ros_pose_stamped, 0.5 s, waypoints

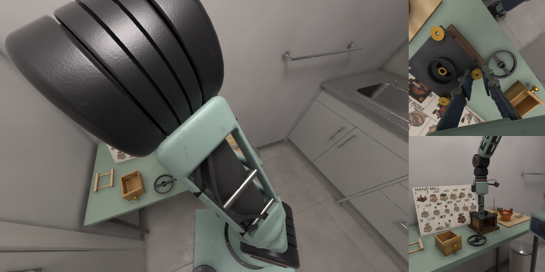R 322 297 117, 0 0 -100, -99 12 0, 22. Base. Camera -3 135 690, 64 0 -77, 0 -100 0
pose: {position: {x: 0.3219, y: 0.2969, z: 0.1175}, orientation: {x: -0.662, y: 0.749, z: 0.002, w: 0.000}}
gripper: {position: 0.0220}
base: {forward: 0.0000, left: 0.0000, turn_left: 0.000}

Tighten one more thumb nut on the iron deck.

pose: {position: {x: 0.3218, y: 0.2970, z: 0.1184}, orientation: {x: -0.272, y: 0.962, z: 0.002, w: -0.001}}
gripper: {position: 0.0003}
base: {forward: -0.0001, left: 0.0001, turn_left: 0.000}
